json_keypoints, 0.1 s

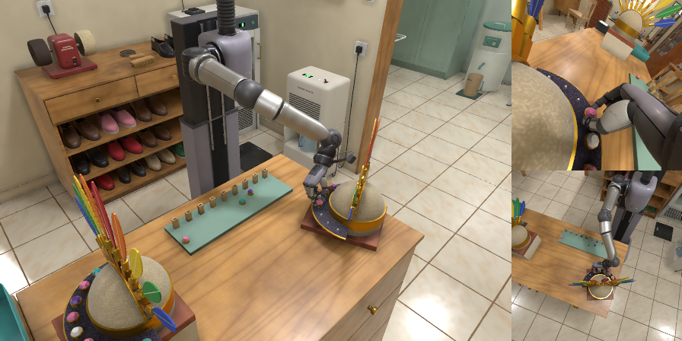R 618 -114 80, 34 -5 -94, -14 -99 0, 9, tips 14 24 105, 13 54 105, 6 37 56, -9 35 49. Base. Camera 1130 -860 839, -60 55 -58, 68 73 -1
{"arm": {"points": [577.1, -108.5, 192.9, 619.9, -99.8, 80.2, 615.7, -128.5, 80.1], "thumb": [13.7, 24.1, 104.8], "index": [12.9, 54.3, 105.5], "middle": [5.7, 37.3, 55.6], "ring": [-8.6, 34.9, 49.1]}, "base": [0.0, 0.0, 0.000]}

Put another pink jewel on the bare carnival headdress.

{"arm": {"points": [576.8, -108.8, 191.0, 619.0, -104.6, 78.3, 616.1, -124.4, 78.3], "thumb": [14.2, 29.1, 103.6], "index": [13.0, 49.2, 103.9], "middle": [5.7, 36.7, 55.0], "ring": [-8.6, 34.8, 49.2]}}
